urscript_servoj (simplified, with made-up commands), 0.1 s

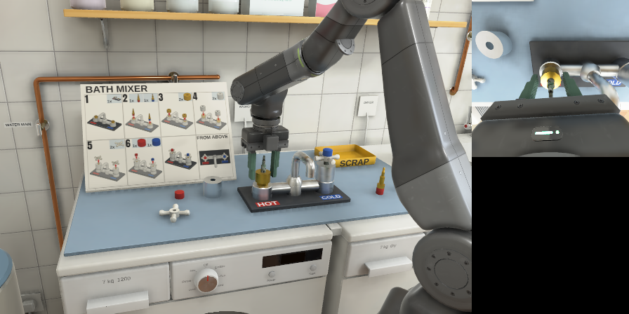R joints 14 35 82 0 63 -160, 534 -181 86, 0 0 -100, -56 -83 0, 50. Torso joints 410. Base. Camera 71 589 471, 54 -76 -36, -81 -59 3
servoj([0.2374, 0.6111, 1.4387, 0.0037, 1.0914, -2.7924])
rq_move(139)
set_torso([0.410])
set_base([0.000, 0.000, 0.0000])

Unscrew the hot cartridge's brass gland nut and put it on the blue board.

servoj([0.2390, 0.6120, 1.4400, 0.0041, 1.0890, -2.3753])
